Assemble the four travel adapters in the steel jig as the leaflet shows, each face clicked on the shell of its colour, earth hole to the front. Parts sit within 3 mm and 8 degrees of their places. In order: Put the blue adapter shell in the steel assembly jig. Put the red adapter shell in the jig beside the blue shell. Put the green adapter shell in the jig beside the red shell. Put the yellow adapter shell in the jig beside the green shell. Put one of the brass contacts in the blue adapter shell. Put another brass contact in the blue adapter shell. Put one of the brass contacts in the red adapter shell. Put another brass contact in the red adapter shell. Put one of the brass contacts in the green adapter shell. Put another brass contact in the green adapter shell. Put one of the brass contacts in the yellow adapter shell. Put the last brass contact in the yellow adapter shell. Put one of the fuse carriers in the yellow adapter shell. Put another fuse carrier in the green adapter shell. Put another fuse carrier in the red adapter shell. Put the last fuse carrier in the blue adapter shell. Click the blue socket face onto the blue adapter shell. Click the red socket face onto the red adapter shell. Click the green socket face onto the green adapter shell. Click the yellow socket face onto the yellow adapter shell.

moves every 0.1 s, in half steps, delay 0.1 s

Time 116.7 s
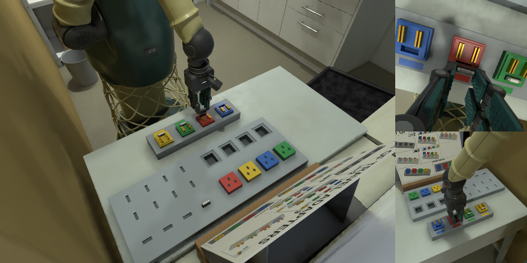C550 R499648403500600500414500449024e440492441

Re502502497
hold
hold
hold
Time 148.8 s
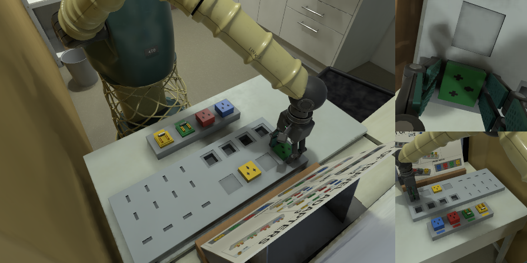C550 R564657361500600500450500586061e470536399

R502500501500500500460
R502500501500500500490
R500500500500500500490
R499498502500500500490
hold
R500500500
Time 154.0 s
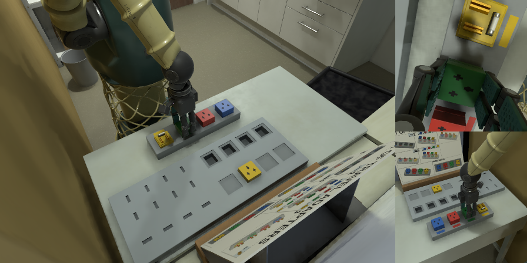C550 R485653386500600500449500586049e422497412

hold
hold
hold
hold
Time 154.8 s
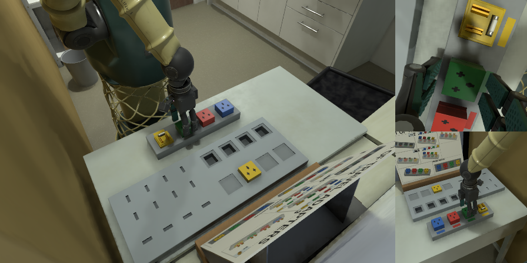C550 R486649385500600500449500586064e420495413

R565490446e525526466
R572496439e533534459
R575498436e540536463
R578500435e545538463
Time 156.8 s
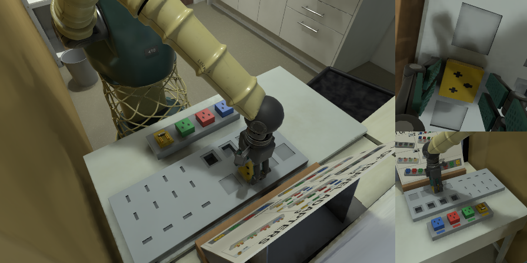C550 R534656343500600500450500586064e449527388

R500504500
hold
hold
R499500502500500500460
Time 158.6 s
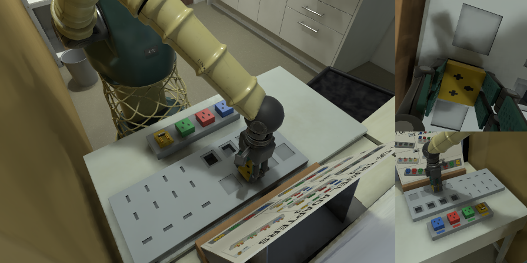C550 R534654343500600500450500586049e448526389

R443456527e446448520
R423470537500500500500e438444524
R412484542e438446524
R411494543e442454522
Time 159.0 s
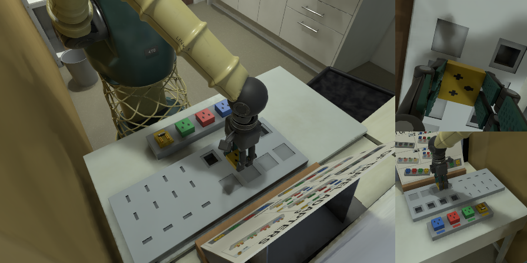C550 R523645348501600500450501586049e438515393

R411498543e442458522
R409500542e443460523
R411498543e443462523
R411498543e444466526
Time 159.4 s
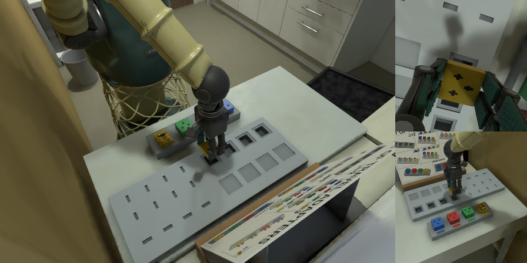C550 R503645358501600500450501586049e425505399

R411500543e443468527
R411500543e444470526
R410500541e445470527
R413504540e450474528
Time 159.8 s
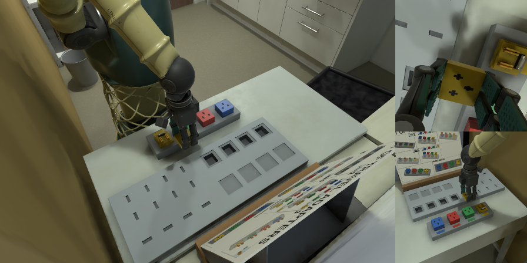C550 R484645368501600500450501586049e412498405

R431510533e463484520
R449514525e479492512
R473516513e496498502
R492514504
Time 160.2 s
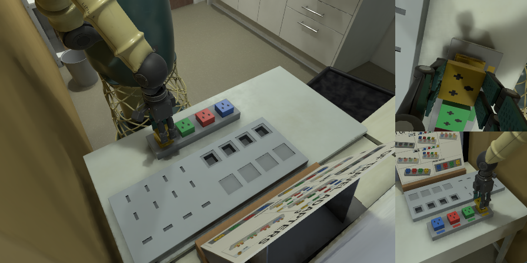C550 R468647375501600500450501586049e403494409

hold
hold
hold
hold
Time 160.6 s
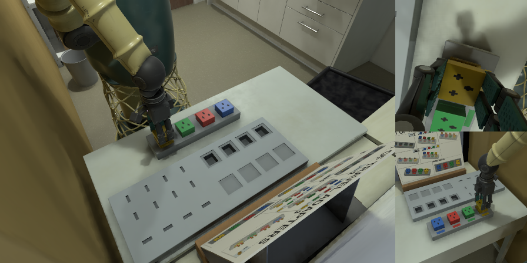C550 R467648375500600500450500586049e404494409

hold
R500502503496500502500
R502504507490500503500
R504504508488498503500
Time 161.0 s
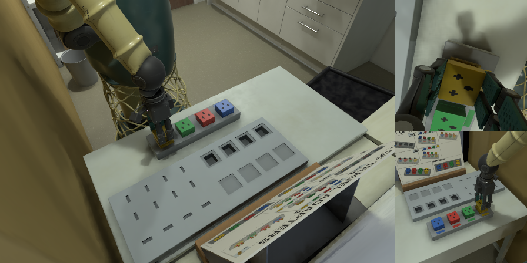C550 R467649375500600499450501586049e406494410

R501506506492498501500
R499512502497500500500
R498514499
R501510498
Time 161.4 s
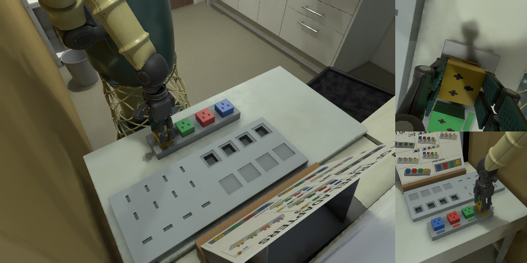C550 R468650377498600493449505586049e413492415

R500506497
R498502493
hold
R500502497
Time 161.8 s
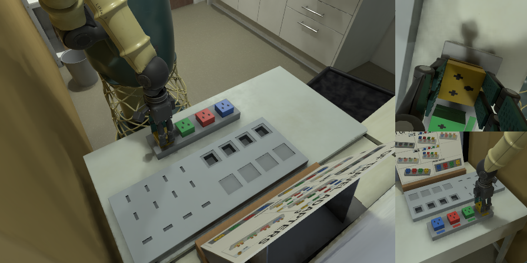C550 R468652376498600493449505586049e414493414

R500506497503500500500
R500510497507500498500
R500512497510500497500
R500512497507500498500
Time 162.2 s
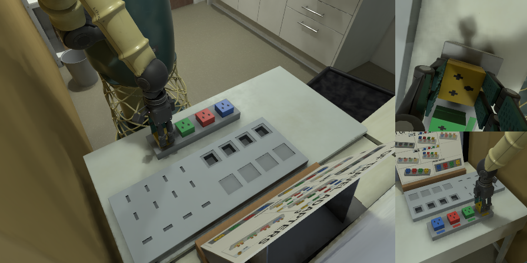C550 R468652376499600497449502586049e411495410

hold
hold
R500504497
R500500497500500500515
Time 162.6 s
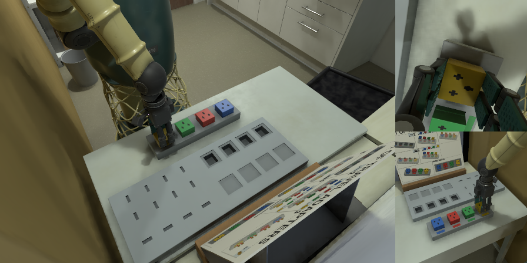C550 R468653376500600500449500586049e408496407

R501500498500500500514
hold
hold
R500498500
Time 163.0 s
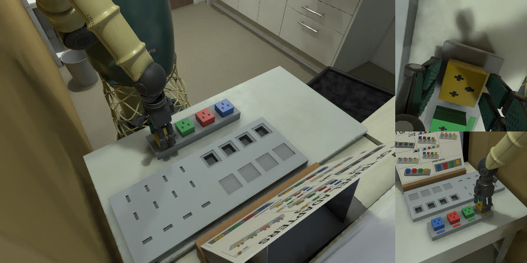C550 R468653375500600501449499586064e408496407

hold
hold
hold
R500482500e485494507
R500462500e469486515
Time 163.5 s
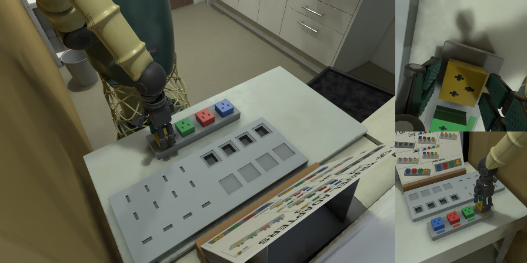C550 R468653375500600500449500586064e408496407

R499440502e454480526
R500426503e446476532
R502416501e444476536
R500416500e445480534
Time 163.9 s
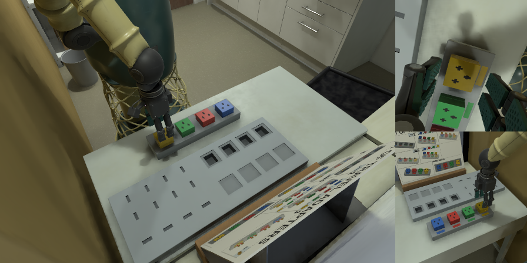C550 R467641375500600500449500586064e399492412

R500432500e457486528
R503454500e471492519
R503478500e487496508
R500494500499500502500e496498502
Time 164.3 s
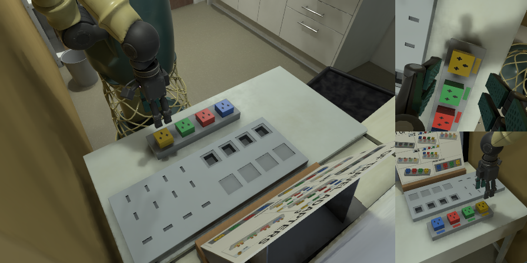C550 R467626375500600500449500586064e389488418

R500500500
hold
hold
hold
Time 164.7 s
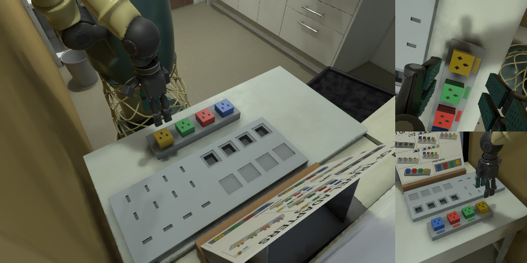C550 R468625375500600500449500586064e389488419

hold
hold
hold
hold
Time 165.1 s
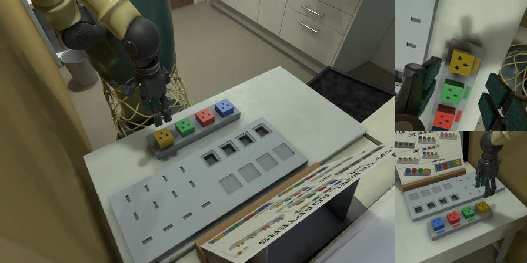C550 R468625375500600500449500586064e389488419

hold
hold
hold
hold
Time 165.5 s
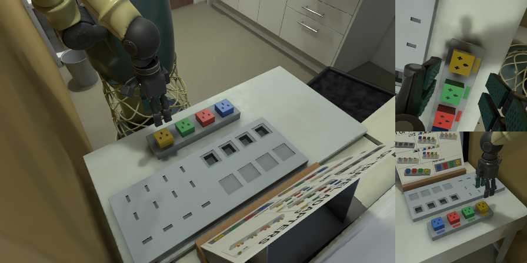C550 R468625375500600500449500586064e389488419

done
